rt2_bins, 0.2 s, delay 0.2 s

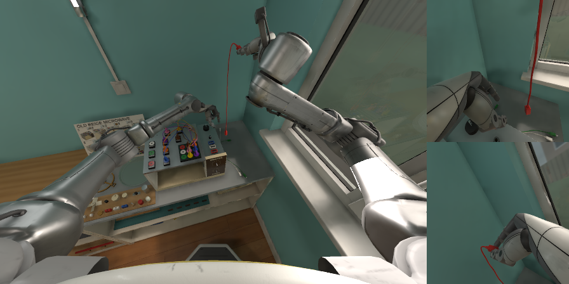R 679 -99 1480, 72 58 -39, 67 -72 16, 0, tips 17 40 134, 17 63 135, 7 48 69, -11 47 60. L 755 -16 1092, -24 -42 -87, -87 50 0, 21, tips 14 -24 134, 17 -77 135, 7 -47 80, -11 -43 71. Base. Head 0 49. Camera 136 0 1636, 66 0 -75, 0 -100 0

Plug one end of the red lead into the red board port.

0 128 128 128 128 128 128 255 128 128 128 128 128 128 128 128 128 128 128 128 128 128 128 128 128 128 203 128 128 128 128 128 128 128 128 128 128 128 128 128 128 128 128 128
